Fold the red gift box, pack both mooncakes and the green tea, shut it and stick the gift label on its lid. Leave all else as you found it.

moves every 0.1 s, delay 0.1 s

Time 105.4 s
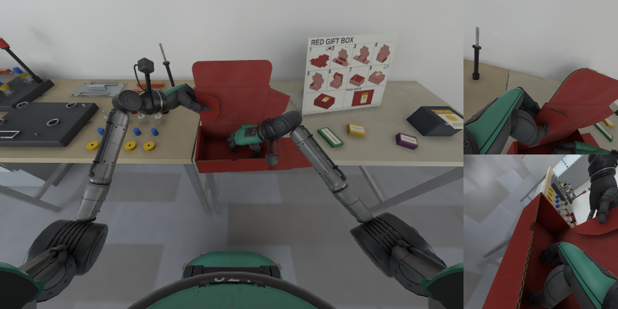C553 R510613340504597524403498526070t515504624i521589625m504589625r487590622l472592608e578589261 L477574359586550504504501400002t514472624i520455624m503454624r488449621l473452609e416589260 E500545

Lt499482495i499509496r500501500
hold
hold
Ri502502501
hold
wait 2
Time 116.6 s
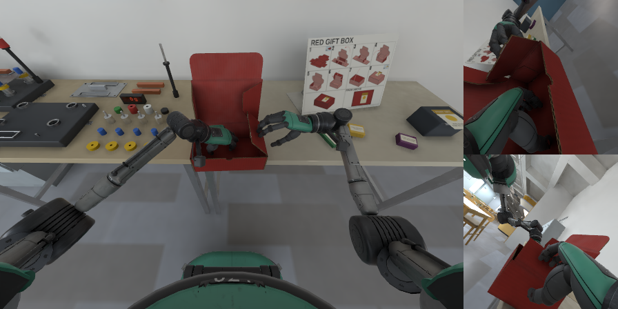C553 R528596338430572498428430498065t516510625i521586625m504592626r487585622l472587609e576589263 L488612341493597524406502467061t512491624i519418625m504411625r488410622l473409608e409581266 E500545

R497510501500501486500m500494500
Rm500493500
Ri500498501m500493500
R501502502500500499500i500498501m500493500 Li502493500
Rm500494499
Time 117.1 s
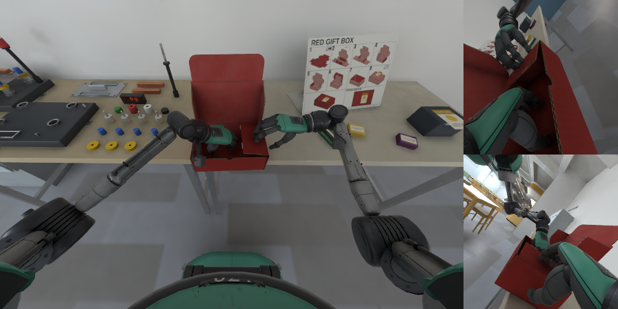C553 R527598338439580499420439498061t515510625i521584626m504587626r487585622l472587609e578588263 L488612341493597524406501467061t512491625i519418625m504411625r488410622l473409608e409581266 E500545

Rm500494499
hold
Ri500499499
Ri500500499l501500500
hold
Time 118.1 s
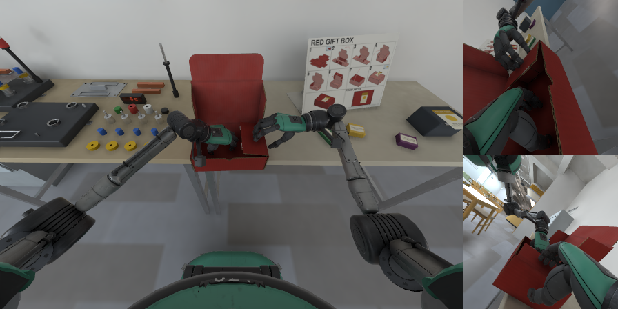C553 R526598339438578498422438497059t515510625i521584625m504582625r487585622l473586609e577588264 L488612341493597524406501467061t512491625i519418625m504411625r488410622l473409608e409581266 E500545

R492502503500499499500m499499500
R492503502500500497500
R494503501m500501501l499501499
Rm501502501
hold
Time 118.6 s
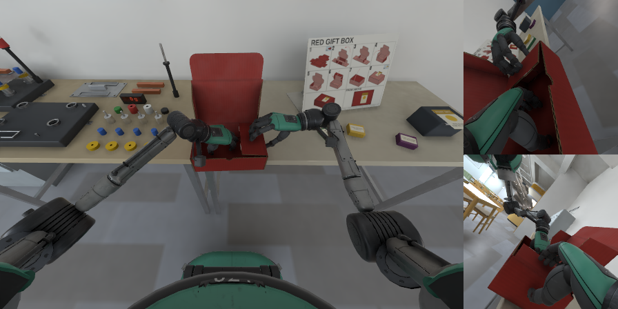C553 R523598339440580498420439497059t516510625i521584625m503582625r487585622l473586609e575588265 L488612341493597524406501467061t512491625i519418625m504411625r488410622l473409608e409581266 E500545

Rm501502501
Rt499501500i500498500m501500500r500498500l499497500
R498503502500500496500t499507500i500492501m500499500r500493500l500491501
R497506501500500492500t500512500i500488501m500499500r500488500l500493501
R497508501500500490500t500502500i500499500r500495500l500497500
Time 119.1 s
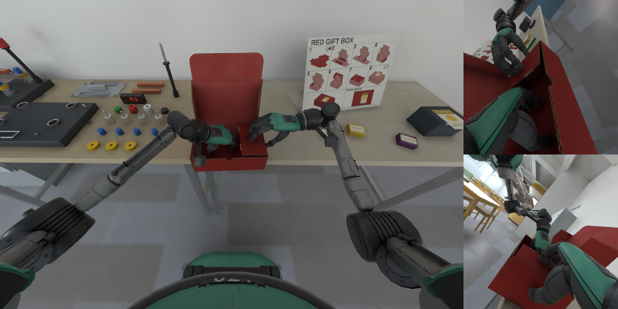C553 R522599339444583498417444497052t515514625i521579626m504583625r487578622l473579609e576587265 L488612341493597524406501467061t512491625i519418625m504411625r488410622l473409608e409581266 E500545

R498509502500500490500t501504499i500499499m500499499
R497510502500500489500t501506499i500495499m500495499
R497510501500500488500r500497500l499497500
R497510501500500487500l499496500
R497511501500500486500t500504500i499496500m500498500r500496500l500495500
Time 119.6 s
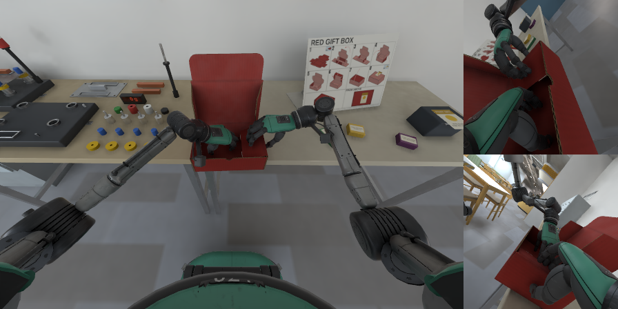C553 R522603339461592499408461496045t515518624i521576625m504578624r487575622l472577609e577586266 L488612341493597524406501467061t512491625i519418625m504411625r488410622l473409608e409581266 E500545

R497512502500501486500t500505500i499496500m500498501r500497500
R497511502500501485500t500505500i500496500m500498501r500499500
R498510502500500486500t500505500i500496500m500497500r500499500
R498509501500500487500t500506499i500495499m500497499r500499500l499498500
R499508501500500490500t500508499i500495499m500497499l499497500
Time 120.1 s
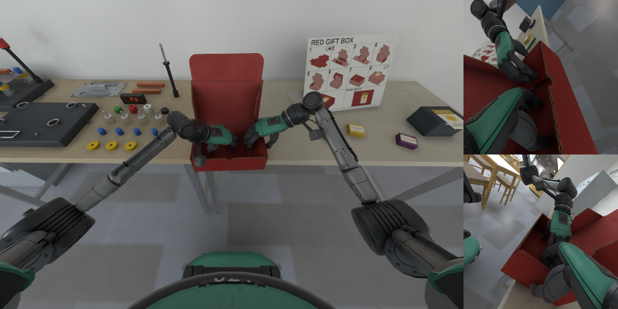C553 R522608339485599500401485497038t515521624i521573625m504575625r487573622l473573609e578584269 L488612341493597524406501467061t512491625i519418625m504411625r488410622l473409608e409581266 E500545

R499506501500500493500t500509499i500495500m500497500r500499500
R500505501499500496500t501509499i500496500r500498500l500498500
Rt501511498i500495499m500497500
Rt501512498i500494499m500497500r500498500l500498500
Rt501513497i500494499m500497499r500498500l500498500
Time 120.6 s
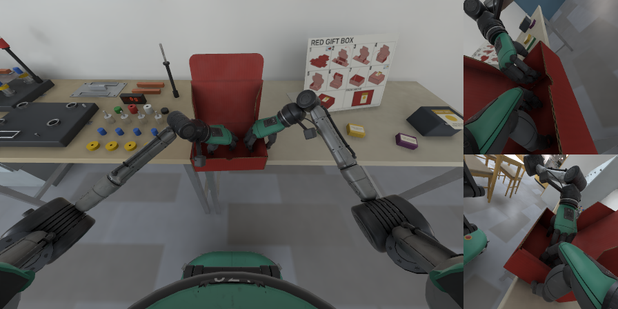C553 R523609339492600500400492497030t515525624i521569624m504570625r487570622l472570609e578583270 L488612341493597524406501467061t512491625i519418625m504411625r488410622l473409608e409581266 E500545

Rt501509499i500496500m500499500
Rt500505499i500498500
Ri500499500r500499500
R499502501t501516496i500493498m500498499r500498499
R501502502500499500500t501518495i500492498m500497499r500497499
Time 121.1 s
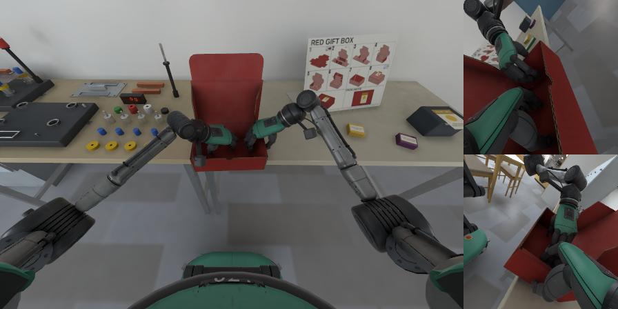C553 R523609339492600500400492497028t515525624i521567625m504569624r488568621l472569609e578583270 L488612341493597524406501467061t512491625i519418625m504411625r488410622l473409608e409581266 E500545

R502503502t502520495i500490498m500496499l500498500
R500502501t501519495i499491498m500496500
R500501501t501518495i499489497r500499500l500497500
R500502501t501520494i499487496m500495499
R501502502499500501500t502521493i500486496m500494498r500498500l500498500
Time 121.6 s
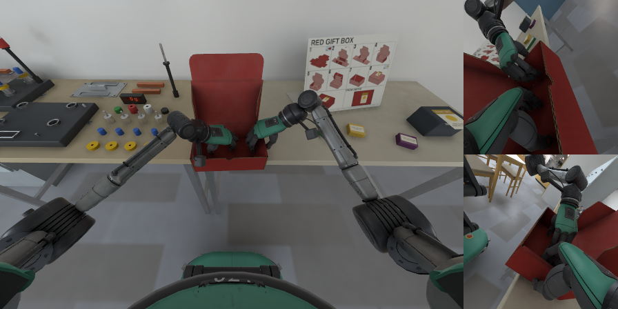C553 R524609339492600500400492496022t515530623i521566625m504567624r487566621l472566609e579583270 L488612341493597524406501467061t512491625i519418625m504411625r488410622l473409608e409581266 E500545

R501502502499500502500t502522493i500485496m500493498
R501501501499500503500t502523492i500485496r500497500l500498500
R502501501500500503500t502524492i499484495m500493498
R502501502500500503500t502525490i499483494m500492497r501496499
R503501502499500504500t502526490i499481494m500491497r501495499l500499500
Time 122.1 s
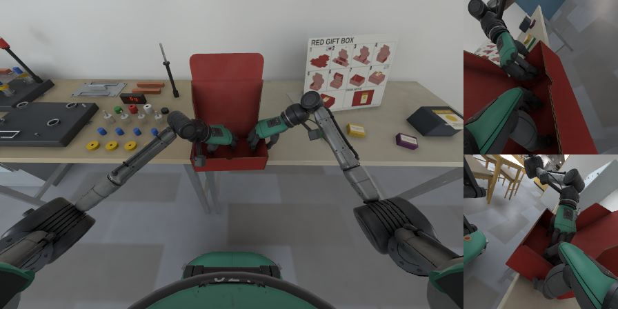C553 R525609339488599500401488496019t515532623i521566625m504566625r487566621l472564609e580583269 L488612341493597524406501467061t512491625i519418625m504411625r488410622l473409608e410581266 E500545

R503500502499500505500
R503499502499500505500t503527489i499480493m500490496r500495498l500498500
R503499502499500505500t503527489i499481493m500490497r500495498
R502498501499500505500t503527488i499482493l500497500
R501497501500500504500t503527488i499483493m501492497l501497499
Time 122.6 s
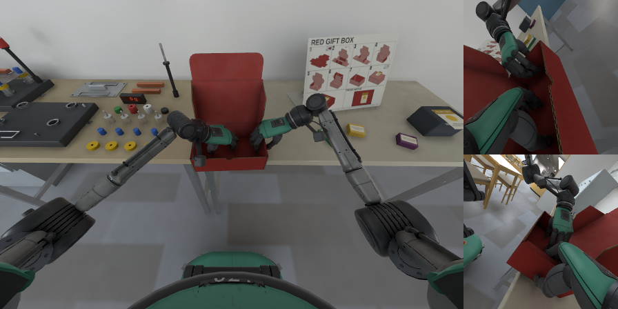C553 R526609339480598499402480497005t515538622i521557624m504558623r488560620l472561609e580584267 L488612341493597524406501467061t512491625i519418625m504411625r488410622l473409608e409581266 E500545

Rt503526488i499484494m501494498r500500501l501496499
Rt503527487m500493498r500499500
Rt503528486i499483493r500499500
Rt503525489i499485494r500498500l500498500
Rt501511496i500494498m501498499r500499500l500499500
Rt500500499i500501500m501501500r500501500l500501500
Rt500499500i500501500m501502500r500502500
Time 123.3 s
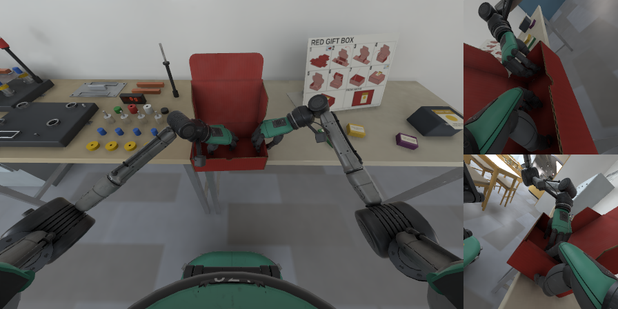C553 R526609339478598499403478496005t515537623i521557625m504558624r488559620l472560609e580584267 L488612341493597524406501467061t512491625i519419625m504411625r488410622l473409608e409581266 E500545

Rt500499500i500502500m500502500r500503500l500502500
Rt500499500i500502500m500503500r500503500l500503500
Rt500497500i500505500m500505500r500505500l499506500
Rt500493500i500506500m500505500r500505501l499508500
Rt500493501i500505501m500504501
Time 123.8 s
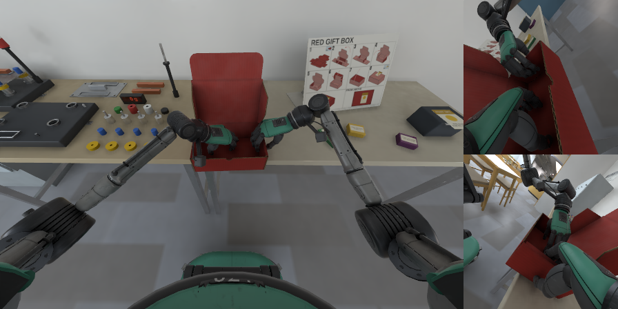C553 R526608339478597500403478496015t515533623i521562625m504563624r488565620l472566609e580584267 L488612341493597524406501467061t512491625i519418625m504411625r488410622l473409608e409581266 E500545

Ri500504501m500503501l501505500
Rl501503500
Ri500501500r500501500l501502500
hold
R501498501499500499500
R501494502499500497500l499499500
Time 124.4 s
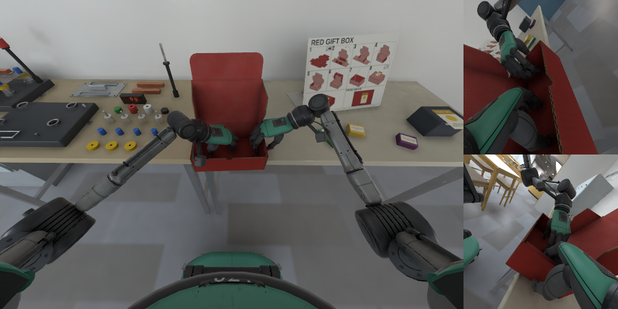C553 R526608339478598499402478497026t514527624i521567626m504567625r488568621l473573609e580584267 L488612341493597524406501467061t512491625i519418625m504411625r488410622l473409608e409581266 E500545

R500490502500500491500
R498487502501500485500l499498500
R498482502501500485500
R499476502500500488500l500498500
R501470502
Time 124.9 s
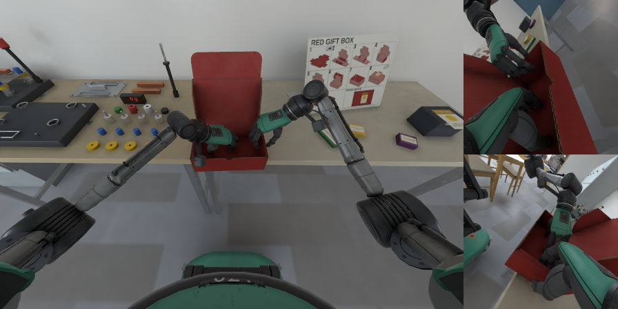C553 R526600340498600500400498496026t514527624i521567626m504567625r488568621l472570609e581579273 L488612341493597524406501467061t512491625i519418625m504411625r488410622l473409608e410581266 E500545

R502467502
R508476502
R513490502
R510504501
R504512501500500499500
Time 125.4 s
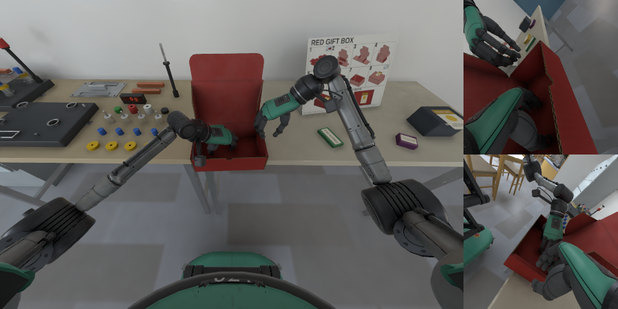C553 R530591340499600500400499496026t514527624i521567626m504567625r488568621l473569609e582576275 L488612341493597524406501467061t512491625i519418625m504411625r488410622l473409608e409581266 E500545

R500515502
R499515502
R499514501499500500500
R499515501l500501500
R498516502i500504501
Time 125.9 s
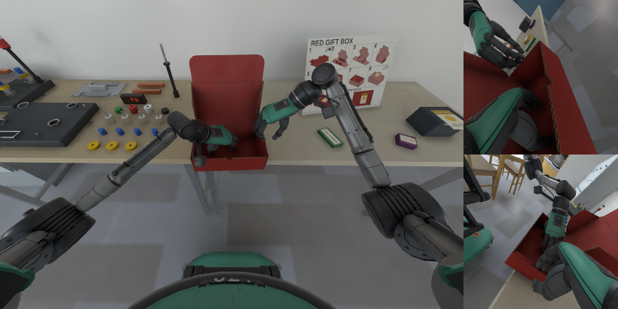C553 R529594340499600501400499496023t514527624i521564624m504566624r488568621l473570609e582577275 L488612341493597524406501467063t512492625i519416625m504411625r488410622l473409608e410581267 E500545

R497516502i500505502m499502501
R497515502i500507503m499503502
Ri500509503m499505502
Ri500512504m500505503
Ri500514504m500501500
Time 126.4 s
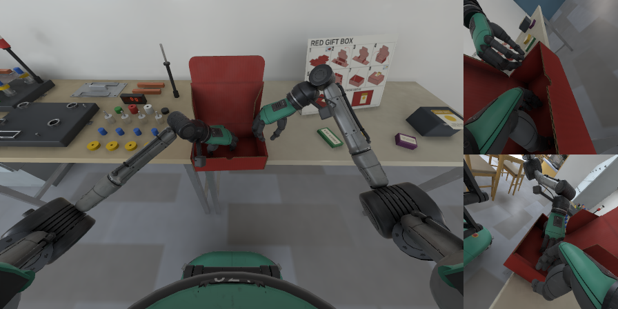C553 R528594340498600500400498496023t514527624i521560623m504569626r488568621l473570609e581577275 L488612341493597524406501466066t512494625i519416625m504411625r488410622l473409608e410581267 E500545

Ri500516504m500499499
Ri501517504
R501513502t501498500i501521504m500501500r500502500l499502500
R503502502t501492500i500529503m500507500r500508500l499507500
R505487501t500487500i500537501m500513500r500512500l500514500
R505478502t500485500i500524499m500514500r500513500l498518499
R507476502499501499500t500490500i500500499l501512499e508487506
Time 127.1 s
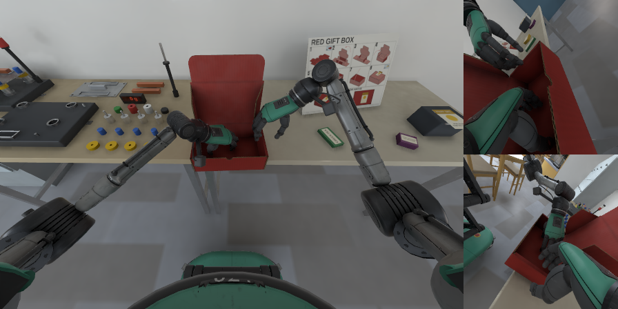C553 R530589340500600500400500496058t515514624i521595625m504580625r488579621l472585609e582575276 L488612340493597524406501467066t513495625i520417625m504411625r488410622l473409608e409581266 E500545

R509483502497505500500i500490500r499508500l501503500e513486505
R512488503494508500500e512489503
R512492504491511501500i500496500r500504500e507493502
R512492504489513502500r500502500l500499500e507492501
R512494504488514502500r500501500e511490500
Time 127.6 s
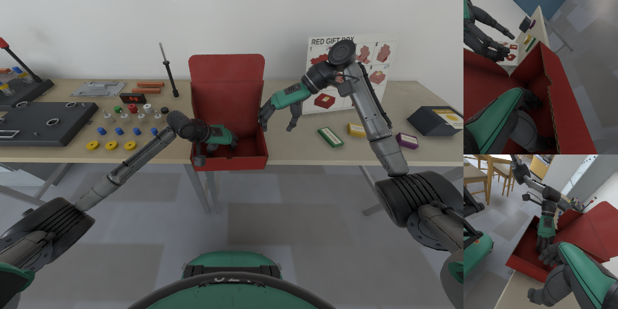C553 R535582340498599488401499512060t515509624i521585625m504584625r487588621l473587609e587570277 L488612340493597524406501467066t513495625i520416625m504411625r488410622l473409608e409581266 E500545

R512495504488515502500r500498500e510492499
R511497504488515502500r500497500
R511497503488515503500
R510498503488515503500
R509498503488515504500
